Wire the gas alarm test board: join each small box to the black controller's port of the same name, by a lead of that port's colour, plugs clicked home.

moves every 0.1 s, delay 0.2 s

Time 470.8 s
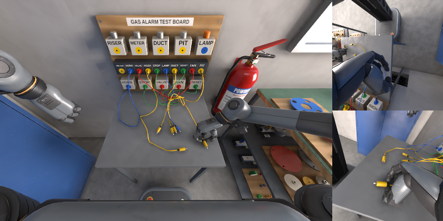C550 R546631306499596473401502510006t518531607i525563609m506544575r487540567e622547262 L408581315470572563436436543006t518470608i525438609m506456575r487460567e379524219 E500550

Rt499503501
Ri499495500
Rt499502501i499495500
Rt499502501i499495500
Rt499498501i500499500
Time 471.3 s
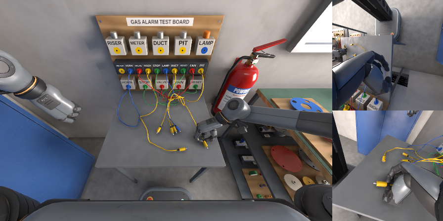C550 R546631306499596473401502510001t518533607i525556609m506544575r487540567e622547262 L408581315470572563436436543006t518470608i525438609m506456575r487460567e379524219 E500550

Rt500503499i500496497m500500498r500500498
Rt501509496i499492494m500500497r500500497
Rt502515494i499486491
R500501500m500500497r500500497
R500497500m500500497r500500497
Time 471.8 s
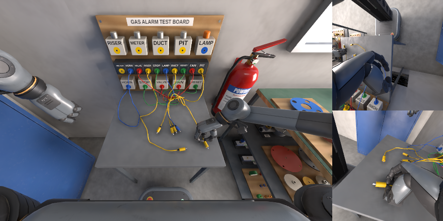C550 R546632306499596473401502510000t518536605i524553608m506544573r487541564e622547262 L408581315470572563436436543006t518470608i525438609m506456575r487460567e379524219 E500550

R501491500t502512495m500500497
R501483499t502511496i499489493m500500497r500500497
R500477498t502506498i499492496m500500497
R501475498t502504499i499494497m500500497r500500497
R501477498m500500497r500501497
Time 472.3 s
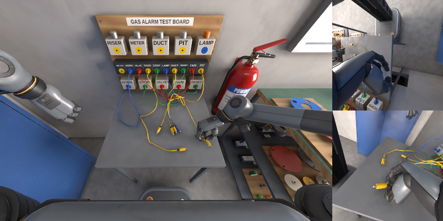C550 R546625305499596473401502510000t516538606i524552608m506544568r487541560e623544259 L408581315470572563436436543006t518470608i525438609m506456575r487460567e379524219 E500550

R501486499t502505498i499493496m500500497
Rm500500497
Rm500501498r500501499
hold
R499498501501499500500
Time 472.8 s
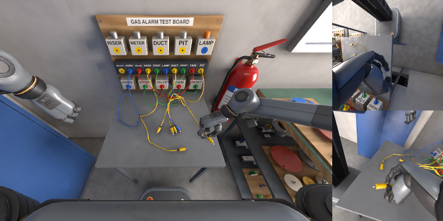C550 R547619305499596473401502510000t516537606i524552609m506544564r487542557e623541257 L408581315470572563437436543006t518470608i525438609m506456575r487460567e379524219 E500550

R496487505505494500500
R493475509510488501500
R490470514516481501500
R488469518520476500500
R486470520522473500500
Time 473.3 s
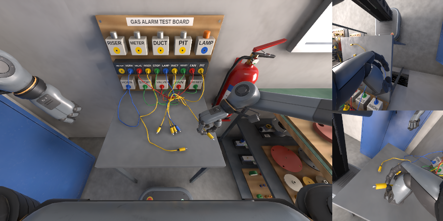C550 R544610309502599487400501492000t516537606i524552609m506545563r486542557e622540259 L408581315470572563437436543006t518470608i525438609m506456575r487460567e379524219 E500550

R486471521523472500500
R488473521523471500500
R488475520523470499500
R488476520522470499500t503507498i500492496r500501500
R489477521522470498500t503506498i500493496e492495514
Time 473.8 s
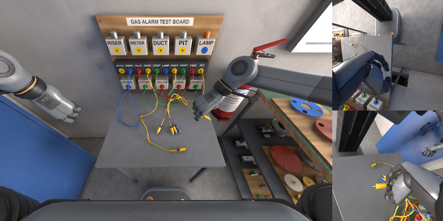C550 R536594322497595531418516444000t516537606i524552609m506545563r486542557e619538266 L408581315470572563437436543006t518470608i525438609m506456575r487460567e379524219 E500550

R489478522522470498500e491494514
R489478524521470497500
R490479525521469497500
R490479526521469496500
R489478528520469495500
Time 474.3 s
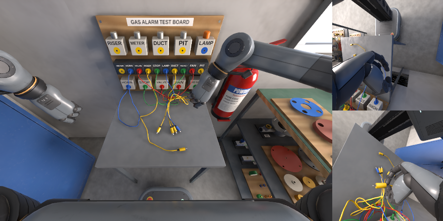C550 R530581336474577558461547421000t516537607i524552609m506545563r486543557e614537274 L408582315470572563437436543006t518470608i525438609m506456575r487460567e379524219 E500550

R489478529519469495500t502507497i499492495
R488478532519469495500
R488479535518470494500i499493496
R488479537516473494500i499492495
R489480539514476495500t503509496i499491494
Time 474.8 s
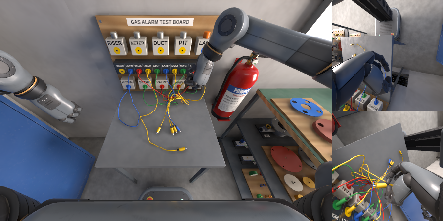C550 R522568353444559558513575436000t516537607i524552609m506545563r486543557e606536285 L408582315470572563437436543006t518470608i525438609m506456575r487460567e379524219 E500550

R490484538509486497500t503511496i499489493
R491488536t503512495i499488492
R494493531501500500500t504513494i499487491
R497497524t504515492i499485489
R499499513
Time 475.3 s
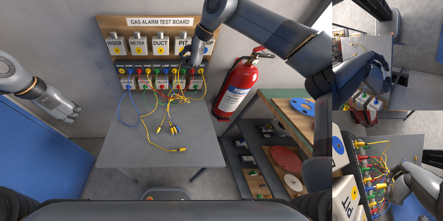C550 R517560372434555552530582451000t515537607i524551609m506545563r486543557e592535296 L408582315470572563437436543006t518470608i525438609m506456575r487460567e379524219 E500550

Rt504513494i499487491
R501500500t504508497i499491495r500500499
Rt504506498i500493496
Rt504507497
R499501502500502501500
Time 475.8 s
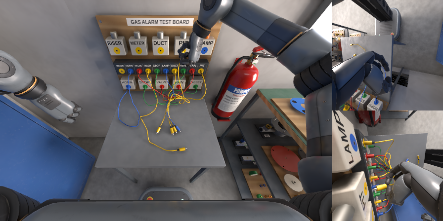C550 R517560376435555552530582451000t514537607i524550609m506545563r486543556e590535297 L408582315470572563436436543006t518470608i525438609m506456575r487460567e379524219 E500550

R498503504499504502500
R498504506498506503500
R497504507498507504500
R497504505498505503500
hold
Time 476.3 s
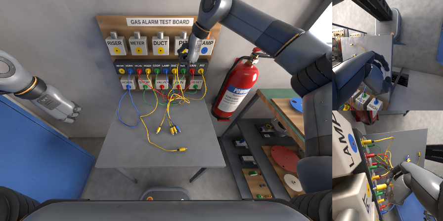C550 R516562379437553556522582447000t515537607i524551609m506545563r486543556e589536298 L408582315470572563436436543006t518470608i525438609m506456575r487460567e379524219 E500550

R500500500500501500500
hold
hold
hold
hold
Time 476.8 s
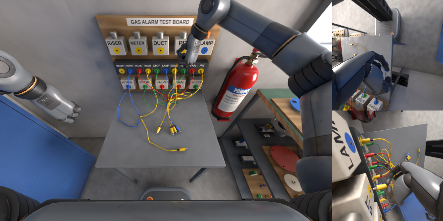C550 R516562379438553557520582446000t515537607i524551609m506545563r486543556e589536298 L408582315470572563436436543006t518470608i525438609m506456575r487460567e379524219 E500550

hold
R501497500
R501495500
R500497502
R500499505
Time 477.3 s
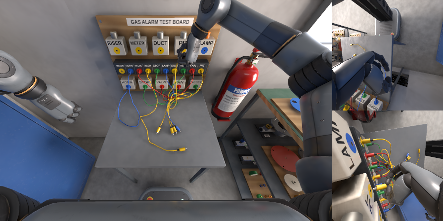C550 R516561379438553557520582446000t515537607i524551609m506545563r486543556e588536298 L408582315470572563436436543006t518470608i525438609m506456575r487460567e379524219 E500550

R501500505
R501499503501499500500
R503498501502499499500
R505498501503498498500t504508496i499492494
R505497501503497497500t504510495i499490493r500500501
